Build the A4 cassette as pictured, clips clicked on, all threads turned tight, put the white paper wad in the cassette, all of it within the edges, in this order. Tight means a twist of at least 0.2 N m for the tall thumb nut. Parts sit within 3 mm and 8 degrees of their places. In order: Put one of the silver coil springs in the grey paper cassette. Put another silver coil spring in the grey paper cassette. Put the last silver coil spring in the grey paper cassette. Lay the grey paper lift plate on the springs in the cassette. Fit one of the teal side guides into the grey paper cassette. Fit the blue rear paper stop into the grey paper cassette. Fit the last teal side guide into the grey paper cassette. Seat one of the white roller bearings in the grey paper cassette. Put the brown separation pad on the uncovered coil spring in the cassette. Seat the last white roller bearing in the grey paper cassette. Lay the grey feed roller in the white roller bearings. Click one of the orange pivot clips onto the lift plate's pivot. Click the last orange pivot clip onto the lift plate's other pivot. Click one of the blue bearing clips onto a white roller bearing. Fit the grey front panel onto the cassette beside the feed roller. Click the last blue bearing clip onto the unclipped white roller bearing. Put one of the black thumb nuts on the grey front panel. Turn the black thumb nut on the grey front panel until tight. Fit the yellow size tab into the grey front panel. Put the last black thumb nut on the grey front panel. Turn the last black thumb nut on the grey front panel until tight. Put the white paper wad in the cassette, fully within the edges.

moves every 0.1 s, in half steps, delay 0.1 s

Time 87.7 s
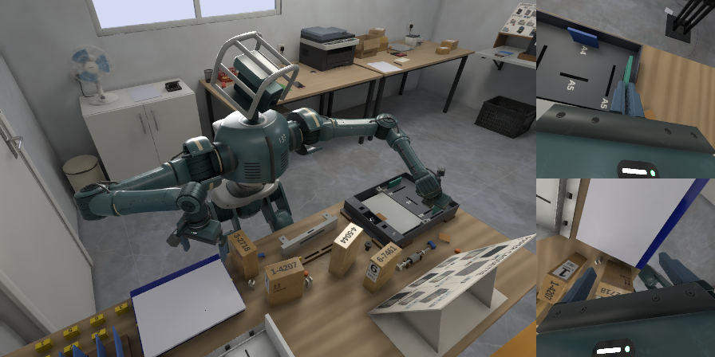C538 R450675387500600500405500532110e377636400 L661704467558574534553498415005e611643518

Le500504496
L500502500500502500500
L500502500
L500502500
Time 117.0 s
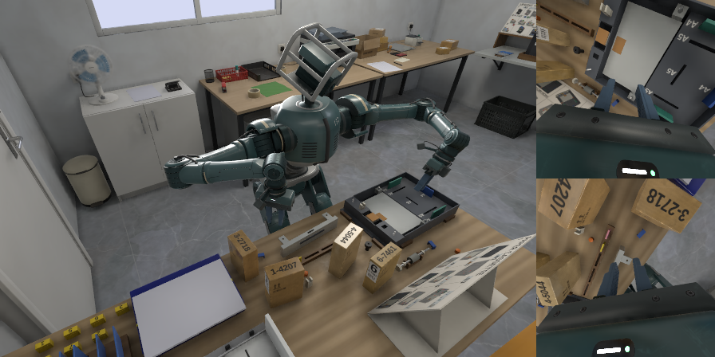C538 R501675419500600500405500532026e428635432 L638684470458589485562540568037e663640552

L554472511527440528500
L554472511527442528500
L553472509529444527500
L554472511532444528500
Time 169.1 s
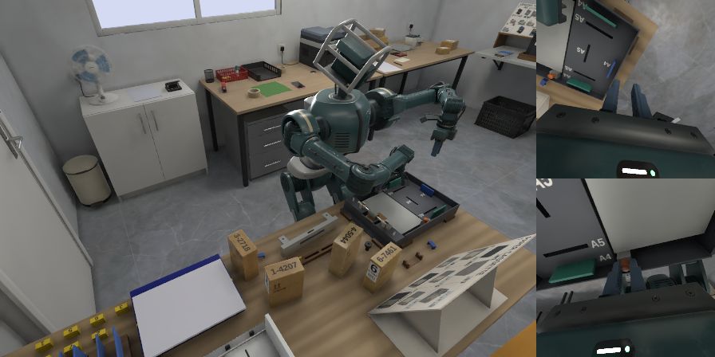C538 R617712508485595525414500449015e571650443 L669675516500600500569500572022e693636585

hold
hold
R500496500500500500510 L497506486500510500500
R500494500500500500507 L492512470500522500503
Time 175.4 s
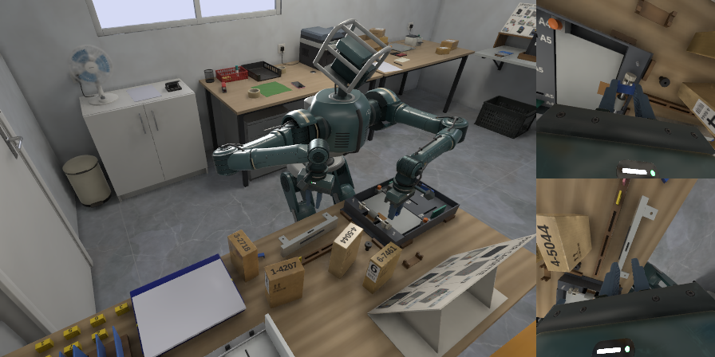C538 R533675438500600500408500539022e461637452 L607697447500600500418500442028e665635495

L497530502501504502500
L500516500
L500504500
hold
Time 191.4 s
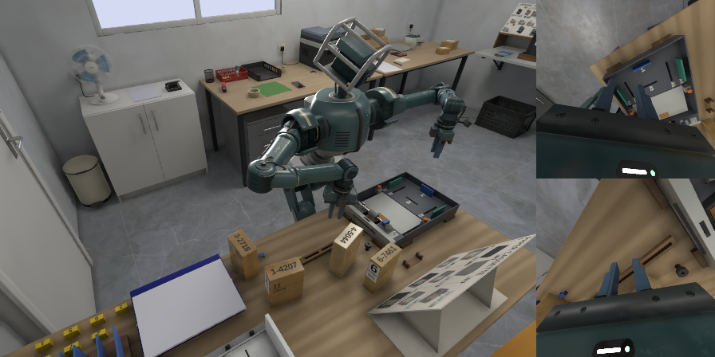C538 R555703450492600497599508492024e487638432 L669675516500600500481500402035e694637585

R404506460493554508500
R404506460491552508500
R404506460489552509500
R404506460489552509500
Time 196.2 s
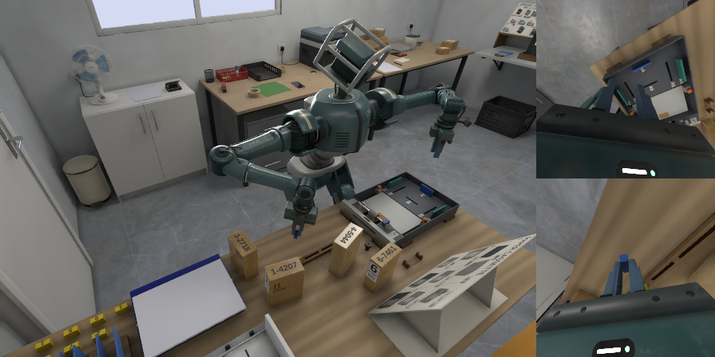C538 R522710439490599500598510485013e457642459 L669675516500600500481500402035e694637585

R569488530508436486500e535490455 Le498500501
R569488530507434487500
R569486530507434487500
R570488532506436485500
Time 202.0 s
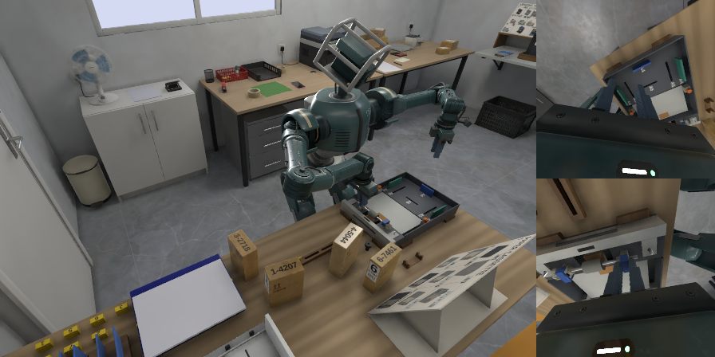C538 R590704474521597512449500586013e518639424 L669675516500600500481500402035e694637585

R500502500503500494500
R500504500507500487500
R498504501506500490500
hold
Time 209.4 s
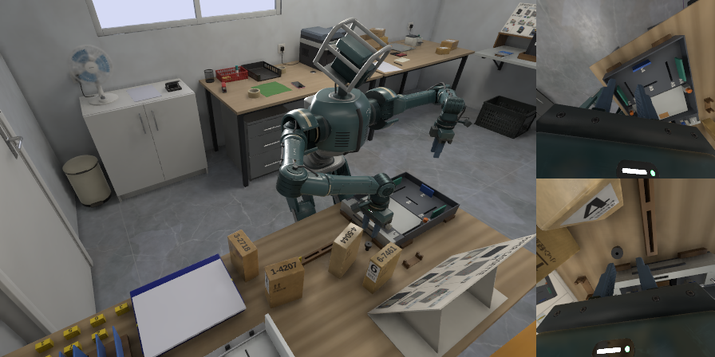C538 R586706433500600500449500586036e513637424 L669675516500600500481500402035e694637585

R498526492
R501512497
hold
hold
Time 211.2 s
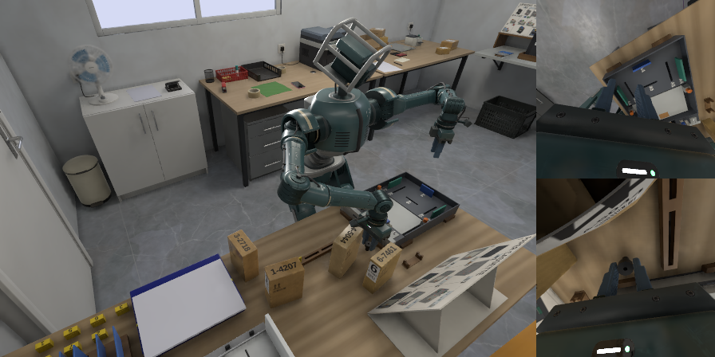C538 R587719431501600500449501586025e515644424 L669675516500600500481500402035e694637585

hold
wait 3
R503480501500496500500
R507458501500490500500
R521438504500474500500
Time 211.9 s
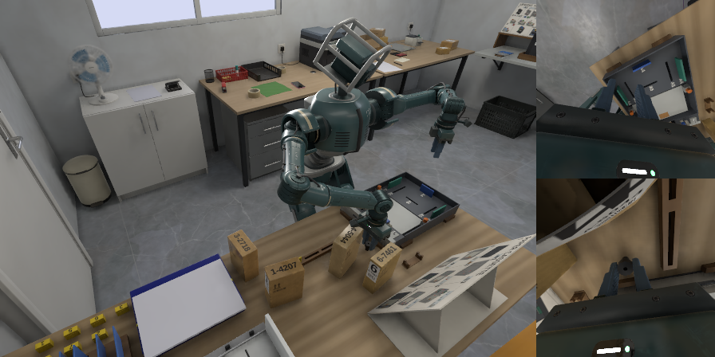C538 R588717431501600500447501585025e515642424 L669675516500600500481500402035e694637585

R533432507501458502500
R544436510501444502500
R549448509501436502500
R552464510500432500500e554480502
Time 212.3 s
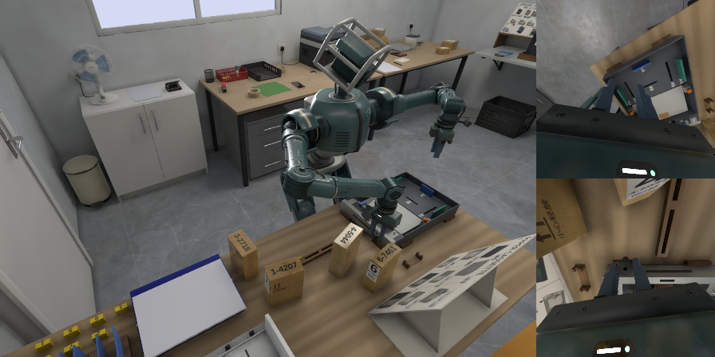C538 R593705432500600500427500568025e519638424 L669675516500600500481500402035e694637585

R554476511500430500500e552486503
R554482511500432500500e553494505
R550486511500436500500e547494506
R536500507500452500500
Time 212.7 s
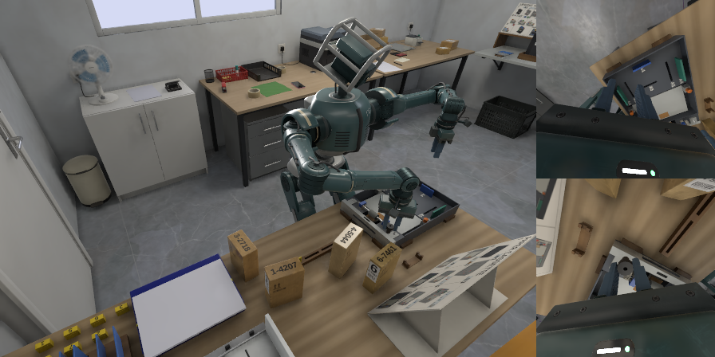C538 R604699434500600500403500524025e530635425 L669675516500600500481500402035e694636585

R523510503500470500500
R510514501502486499500
R503508501500494500500
R500502500500498500500
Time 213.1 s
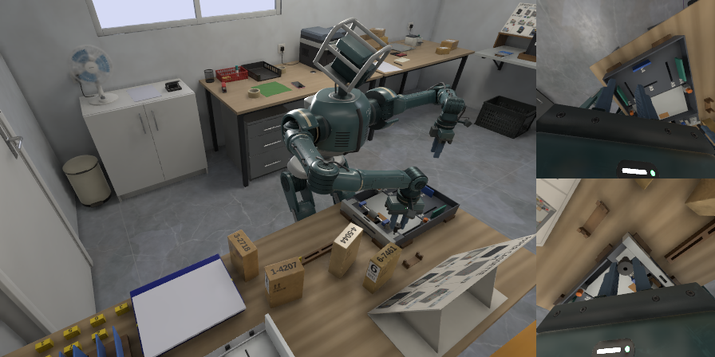C538 R610700436500600500400500499025e536635426 L669675516500600500481500402035e694637585

hold
hold
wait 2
R501502502
R503502505
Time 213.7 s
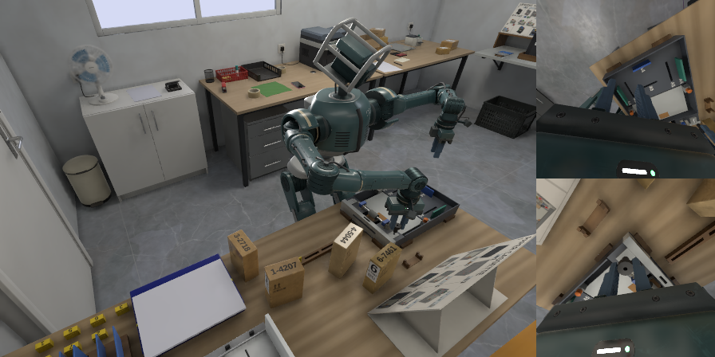C538 R610700436500600500400500499025e536635426 L669675516500600500481500402035e694637585

R505504509
R503506510
R502510508
R502510503
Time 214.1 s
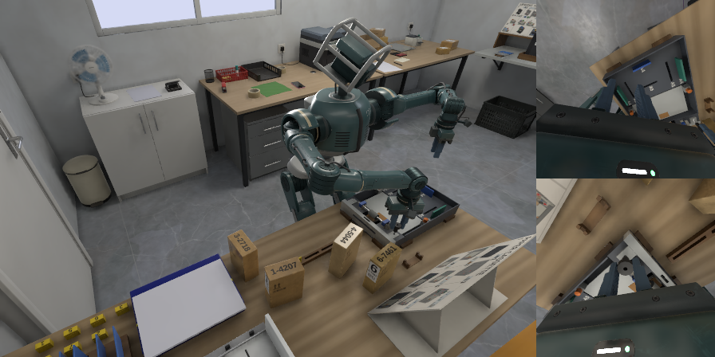C538 R611701437500600500400500499025e537636426 L669675516500600500481500402035e694637585

R501510502
R500510500
R500510500
R500510500
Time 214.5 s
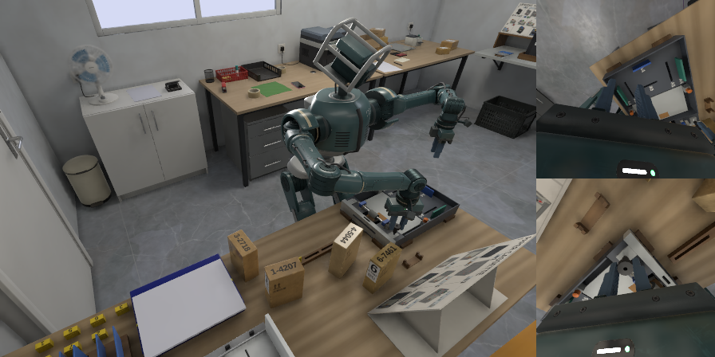C538 R611703438500600500400500499025e537637426 L669675516500600500481500402035e694637585

R500510500
R500510500
R500500500
hold
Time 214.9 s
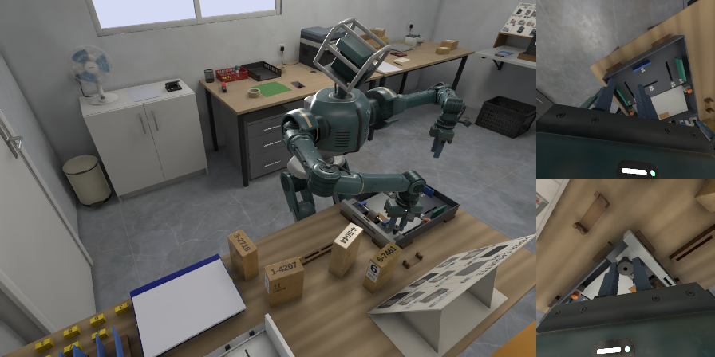C538 R611704438500600500400500499025e537638426 L669675516500600500481500402035e694637585

hold
hold
hold
hold
R500500500500546500500
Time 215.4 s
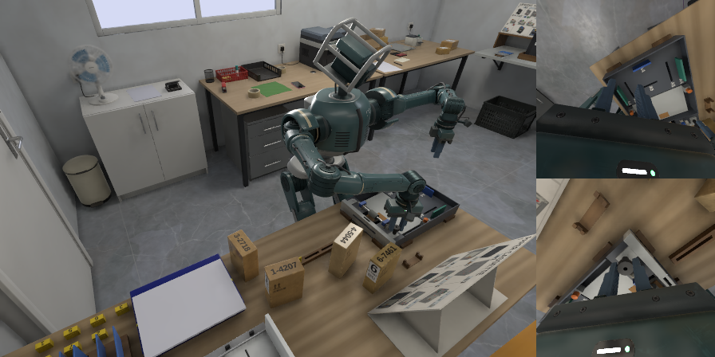C538 R611704438500600500400500499025e537638426 L669675516500600500481500402035e694637585

R500500500500592500500
R500500500500612500500
R500500500500612500500
R500500500498614501500
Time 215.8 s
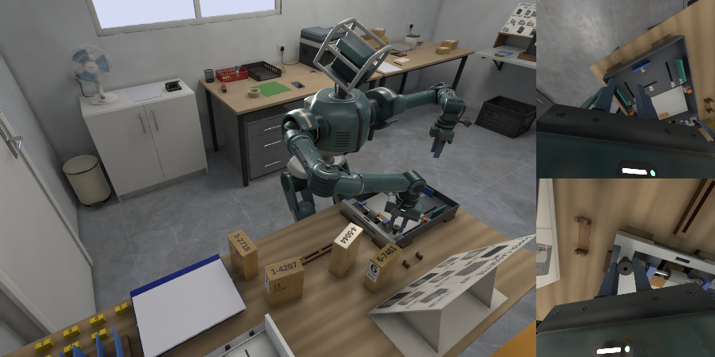C538 R611704438500600501424500565025e537638426 L669675516500600500481500402035e694637585

R500500500498616501500e503494501
R499500498500616500500
R499500498500616500500
R498500501500614500500
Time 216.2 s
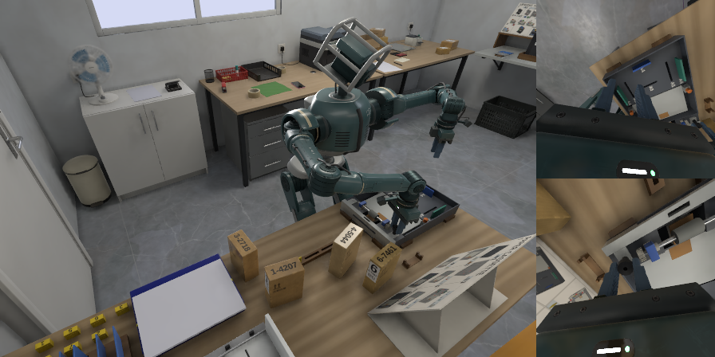C538 R611704437501600500486500599025e537637426 L669675516500600500481500402035e694636585

R498500501498614501500e503492501
R498500501498614501500
R498500501500614500500
R498500501498614501500
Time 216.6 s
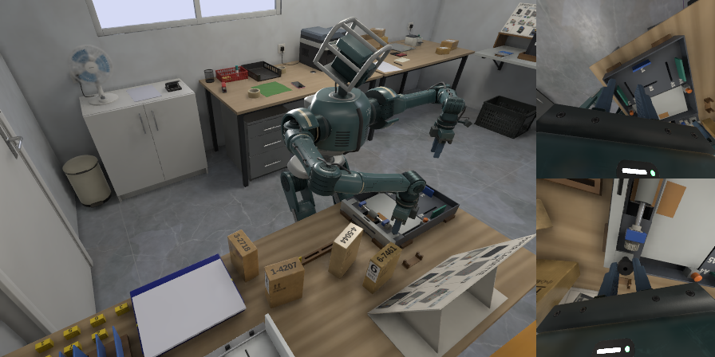C538 R611705437501600500563499578025e537636426 L669675516500600500481500402035e694636585

R498500501498614501500e505492502
R498500501500614500500
R499500503500616500500
R499500503498616501500
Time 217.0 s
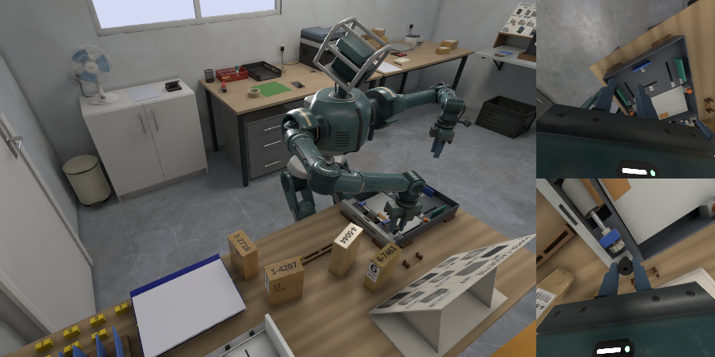C538 R611705437501600500600499507025e537636426 L669675516500600500481500402035e694636585

R499500503500614500500
R499500503500614500500e505492502
R501500502500608500500
R501500502500568500500
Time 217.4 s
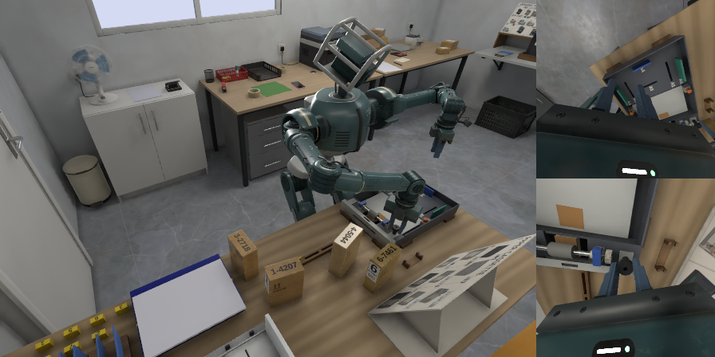C538 R610705437500600499573500431025e538635426 L669675516500600500481500402035e694636585

R501500502500526500500
hold
hold
R501500502500500500510
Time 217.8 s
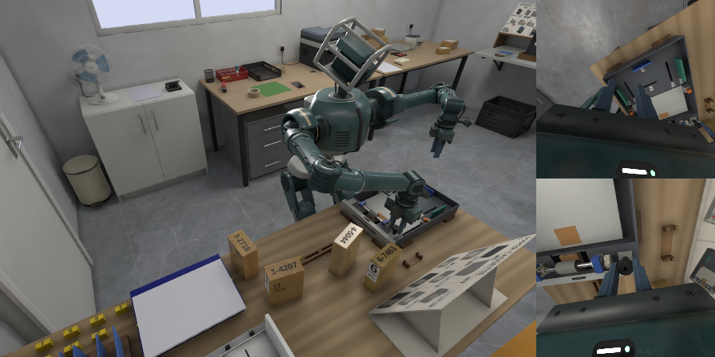C538 R610705437500600499557500418025e538634426 L669675516500600500481500402035e694636585

R501500502500500500508
hold
hold
R500500500500492500500
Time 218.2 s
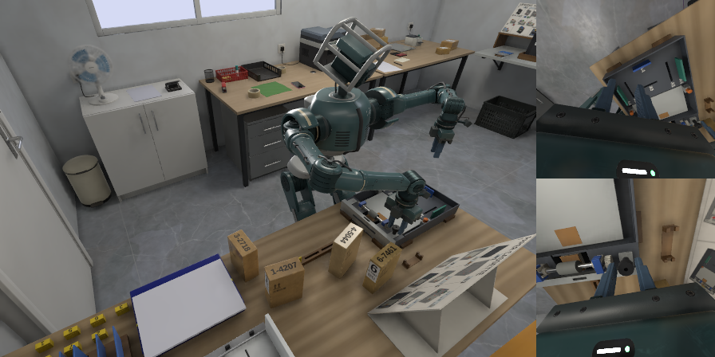C538 R611705438500600499557500418033e538634426 L669675516500600500481500402035e694636585

R502500499500452500500
R501500497502410499500
R500498500502388499500
R500498500500382500500
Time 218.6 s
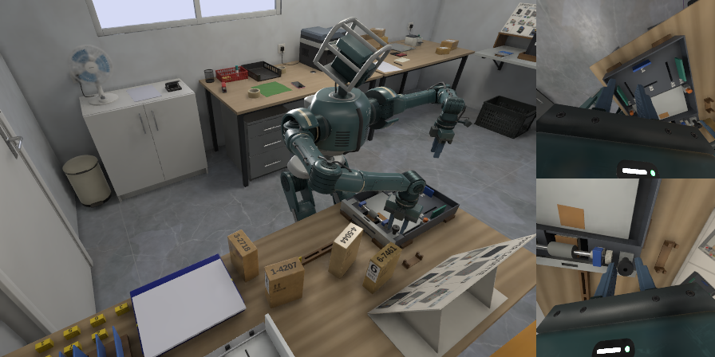C538 R611705437500600500586500449033e538635426 L669675516500600500481500402035e693636585

R500500500500382500500
R500500500501382502500
R500500500500382500500e503498501
R501500502500380500500
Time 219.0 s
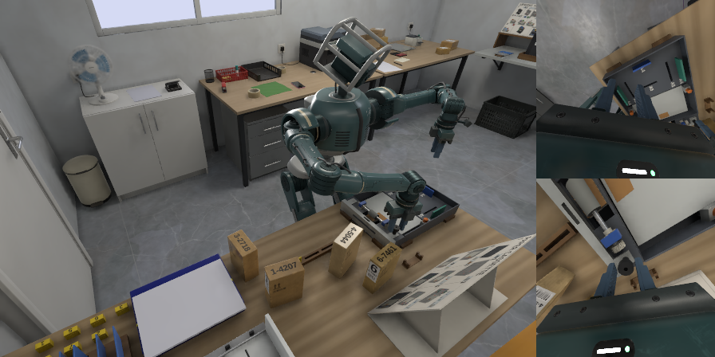C538 R611704437500600500595500531033e537636426 L669675516500600500481500402035e693636585

R500500500500382500500
R500500500500384500500
R500500500502382499500
R500500500500380500500
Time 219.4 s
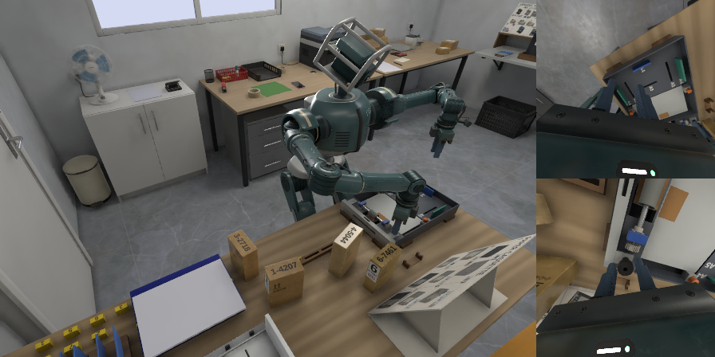C538 R611704438500600500530500595033e537637426 L669675516500600500481500402035e694636585

R499500498500382500500
R500500500500382500500
R500500500500382500500
R500500500500382500500e503496501
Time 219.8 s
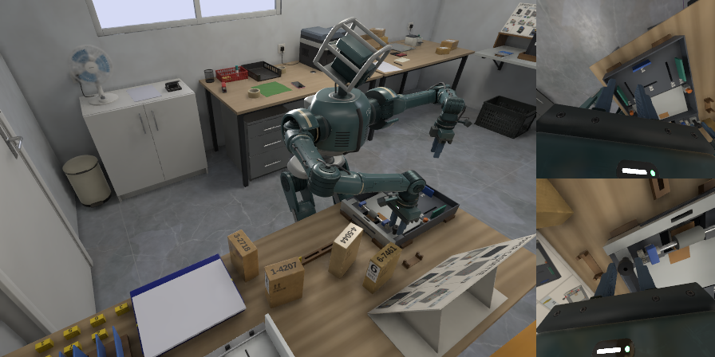C538 R611704437500600500457500590033e537638426 L669675516500600500481500402035e694636585

R500500500501382502500
R500500500501382502500
R500500500502382499500
R500500500502382499500
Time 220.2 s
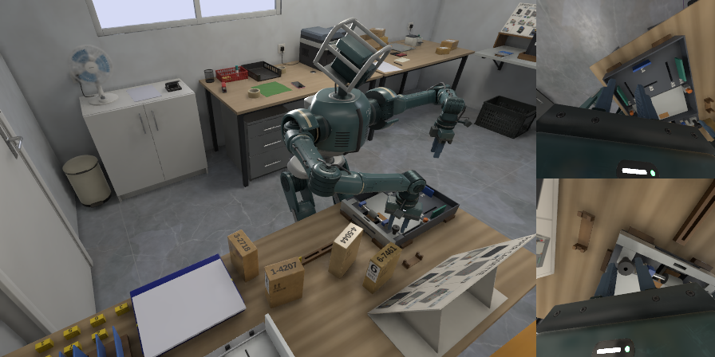C538 R611704437500600500404500528033e538637426 L669675516500600500481500402035e694637585

R500500500500382500500
R500500500500382500500
R500500500500382500500
R500500500500382500500
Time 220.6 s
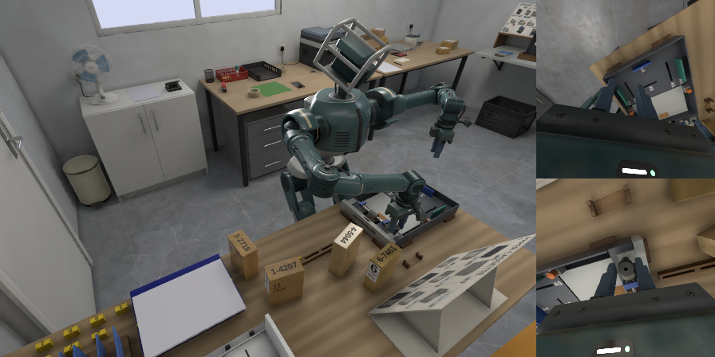C538 R611704437500600500416500446033e537639426 L669675516500600500481500402035e694637585

R500500500500382500500e503494501
R500500500500390500467
R500500500500428500500
hold
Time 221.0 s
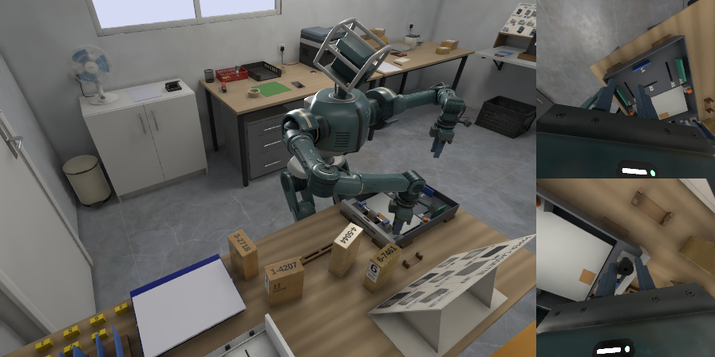C538 R611704437501600500480500402027e537638426 L669675516500600500481500402035e694637585

hold
R500500500500508500500
R500500500500546500500
R500500500500590500500
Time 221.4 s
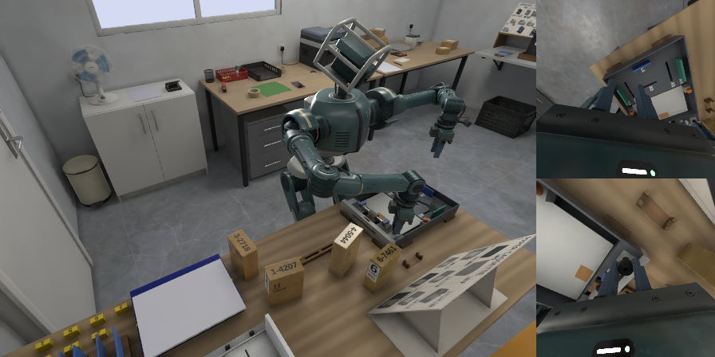C538 R611704437501600500480500402025e537638426 L669675516500600500481500402035e694637585

R500500500500614500500
R500500500500618500500
R500500500500618500500
R500500500500618500500e503494501
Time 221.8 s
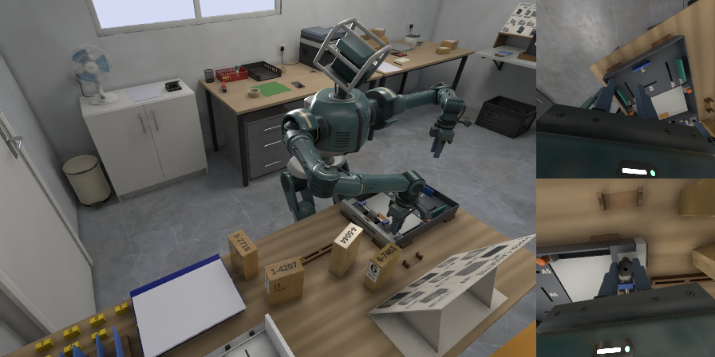C538 R611704437500600500410500456025e537639426 L669675516500600500481500402035e694637585

R500500500500618500500
R500500500500618500500
R500500500500618500500
R500500500500618500500
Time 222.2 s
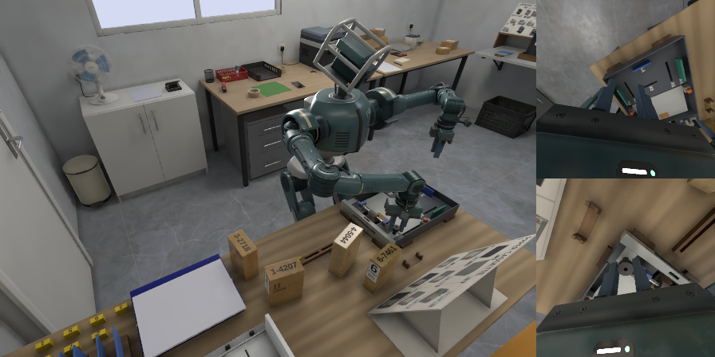C538 R611704437500600500404500528025e537638426 L669675516500600500481500402035e694637585

R500500500500618500500
R500500500500618500500e503492501
R500500500500618500500
R500500500500618500500
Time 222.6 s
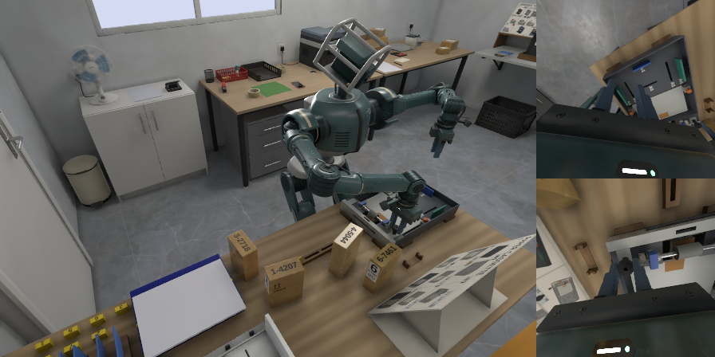C538 R611704437500600500457500590025e537638426 L669675516500600500481500402035e694637585

R500500500500620500500
R500500500500618500500
R500500500500618500500
R500500500500618500500e503494501
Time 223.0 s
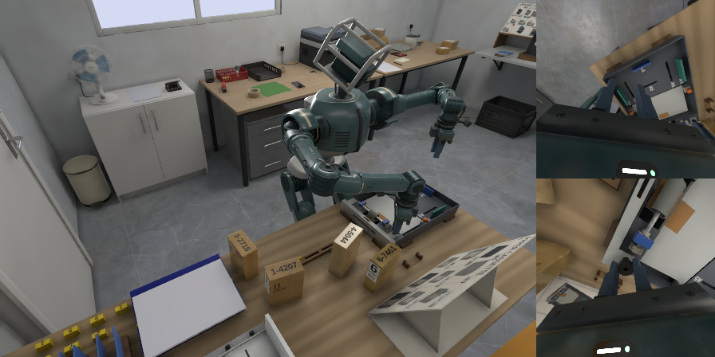C538 R611704437500600500540500592025e537637426 L669675516500600500481500402035e694637585

R500500500498618501500
R500500500498618501500
R500500500500620500500
R500500500500618500500e505492502
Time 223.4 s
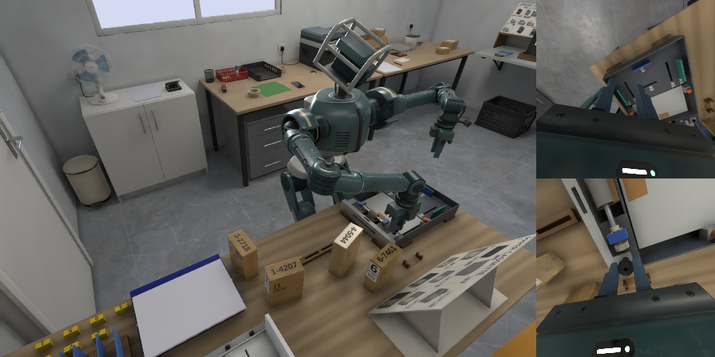C538 R611705437500600500595500531025e537636426 L669675516500600500481500402035e694636585

R500500500500618500500
R500500500500618500500
R500500500500618500500
R500500500500610500500
